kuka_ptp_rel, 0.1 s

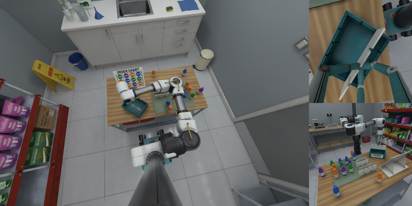R joints 85 13 -83 113 85 -97 -35, 451 112 952, 0 1 -100, -70 71 1, 0, tips 0 -7 199, 4 3 199, -4 3 198. Torso joints 355. Base. Camera 63 -17 1855, 36 -9 -93, -24 -97 0

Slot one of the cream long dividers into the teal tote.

PTP_REL {A1 -0.18, A2 -0.10, A3 -0.21, A4 -0.11, A5 -0.28, A6 0.16, A7 -0.02}
GRIP(21.6)
